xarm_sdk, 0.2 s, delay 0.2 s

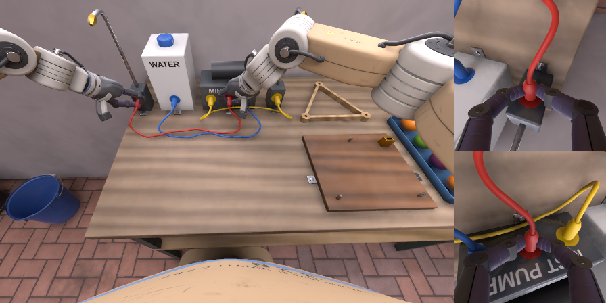R 591 -29 916, 53 30 -80, -1 94 34, 10, tips 0 -13 144, 0 14 145. L 592 281 916, 51 -30 -80, 0 94 -35, 10, tips 0 14 144, 0 -13 145. Base. Head -2 54. Camera 99 -1 1319, 58 -2 -82, -4 -100 0
right.set_servo_cartesian([590.9, -29.3, 915.6, 156.7, 29.7, 168.3])
right.set_gripper_position(67)
right.move_thumb(0.0, -12.6, 144.1)
right.move_index(0.0, 13.9, 145.4)
left.set_servo_cartesian([592.2, 280.5, 915.7, -156.6, 28.7, -168.1])
left.set_gripper_position(66)
left.move_thumb(0.0, 13.5, 144.1)
left.move_index(0.0, -12.9, 144.8)
base.move(0.0, 0.0, 0.0)
head.move(-2.1, 54.4)

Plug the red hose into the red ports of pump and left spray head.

right.set_servo_cartesian([586.5, -32.1, 922.3, 156.7, 29.7, 168.3])
right.set_gripper_position(128)
right.move_thumb(0.0, -18.1, 144.8)
right.move_index(0.0, 19.1, 146.1)
left.set_servo_cartesian([588.1, 282.9, 921.9, -156.7, 28.7, -168.1])
left.set_gripper_position(126)
left.move_thumb(0.0, 18.9, 144.4)
left.move_index(0.0, -18.2, 145.3)
base.move(-0.3, 0.0, 0.0)
